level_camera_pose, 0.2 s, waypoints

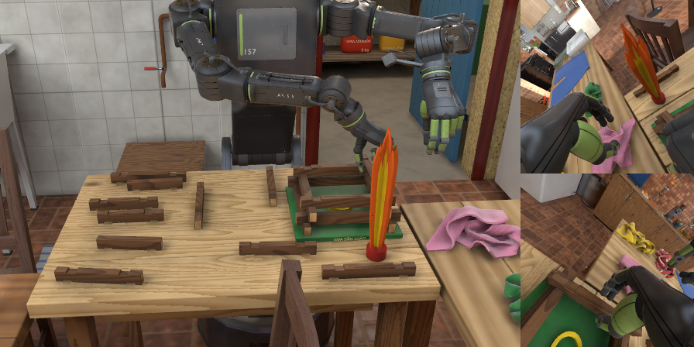R 265 611 1200, 0 100 -1, 100 0 6, 28, tips 15 25 124, 24 68 125, 7 69 126, -10 40 61, -22 40 55. L 371 512 1119, 0 100 1, -6 -1 100, 30, tips 15 -24 124, 24 -69 125, 6 -70 125, -10 -40 66, -21 -39 59. Base. Camera 733, 0 46 89, 100 1 0
R566653550500600499600500506028t500500500i500500500m500500500r500500500l500500500 L593628530500600501494499600030t500500500i500500500m500500500r500500500l500500500 B500500500

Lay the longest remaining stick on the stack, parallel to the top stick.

R558648552500600499599500515029r500500501l501499504 L593628530500600501494500600030t500501500
